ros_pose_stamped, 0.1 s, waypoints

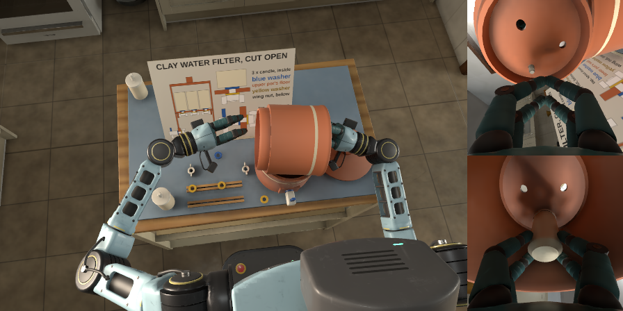R 461 -76 1097, 36 91 21, -59 5 80, 34, tips 19 -25 131, 19 25 130, -19 24 131, -19 -24 131. L 486 94 1088, 30 -95 -13, 22 20 -95, 0, tips 19 7 128, 19 -5 126, -19 -5 130, -19 5 130. Base. Camera 116 150 1941, 32 -3 -95, -11 -99 0
right_pose: {position: {x: 0.4614, y: -0.0759, z: 1.0972}, orientation: {x: -0.070, y: 0.623, z: 0.687, w: 0.367}}
right_gripper: {position: 0.0337}
right_thumb: {thumb_x: 0.0190, thumb_y: -0.0248, thumb_z: 0.1305}
right_index: {index_x: 0.0186, index_y: 0.0251, index_z: 0.1304}
right_middle: {middle_x: -0.0186, middle_y: 0.0243, middle_z: 0.1306}
right_ring: {ring_x: -0.0186, ring_y: -0.0241, ring_z: 0.1308}
left_pose: {position: {x: 0.4863, y: 0.0937, z: 1.0880}, orientation: {x: -0.013, y: 0.750, z: -0.633, w: 0.190}}
left_gripper: {position: 0.0000}
left_thumb: {thumb_x: 0.0189, thumb_y: 0.0066, thumb_z: 0.1277}
left_index: {index_x: 0.0186, index_y: -0.0053, index_z: 0.1264}
left_middle: {middle_x: -0.0186, middle_y: -0.0052, middle_z: 0.1304}
left_ring: {ring_x: -0.0186, ring_y: 0.0054, ring_z: 0.1304}
base: {forward: 0.0000, left: 0.0000, turn_left: 0.000}

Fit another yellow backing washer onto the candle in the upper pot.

right_pose: {position: {x: 0.4614, y: -0.0751, z: 1.0979}, orientation: {x: -0.070, y: 0.622, z: 0.687, w: 0.368}}
right_gripper: {position: 0.0195}
right_thumb: {thumb_x: 0.0180, thumb_y: -0.0025, thumb_z: 0.1231}
right_index: {index_x: 0.0206, index_y: -0.0099, index_z: 0.1134}
right_middle: {middle_x: -0.0166, middle_y: -0.0107, middle_z: 0.1136}
right_ring: {ring_x: -0.0166, ring_y: 0.0109, ring_z: 0.1138}
left_pose: {position: {x: 0.4976, y: 0.0878, z: 1.1024}, orientation: {x: -0.108, y: 0.709, z: -0.679, w: 0.159}}
left_gripper: {position: 0.0031}
left_thumb: {thumb_x: 0.0190, thumb_y: 0.0086, thumb_z: 0.1317}
left_index: {index_x: 0.0186, index_y: -0.0093, index_z: 0.1314}
left_middle: {middle_x: -0.0186, middle_y: -0.0042, middle_z: 0.1314}
left_ring: {ring_x: -0.0186, ring_y: 0.0044, ring_z: 0.1314}
base: {forward: 0.0000, left: -0.0002, turn_left: 0.001}
